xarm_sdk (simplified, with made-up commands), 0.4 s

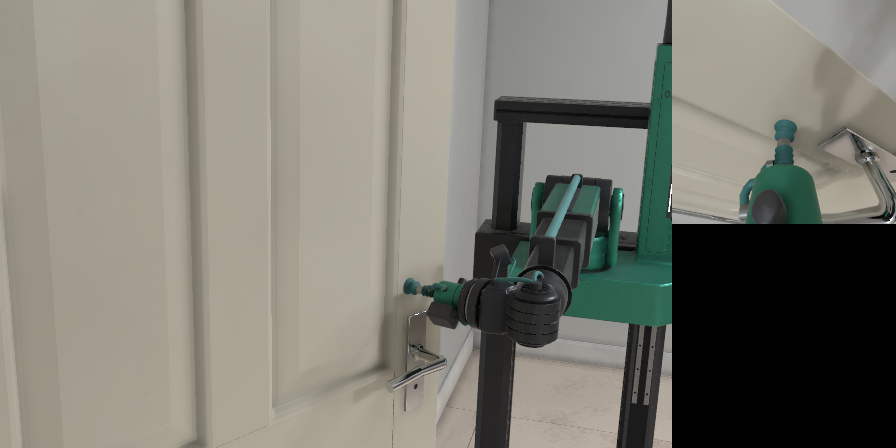R 764 -191 1125, -31 -95 0, -67 22 -71, 0. Camera 1933 87 1521, -92 -30 -25, -32 95 1
arm.set_servo_cartesian([764.3, -191.5, 1125.3, -90.0, -45.2, 162.1])
arm.set_gripper_position(0)

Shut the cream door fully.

arm.set_servo_cartesian([724.1, -284.8, 1125.3, -90.0, -45.1, 163.1])
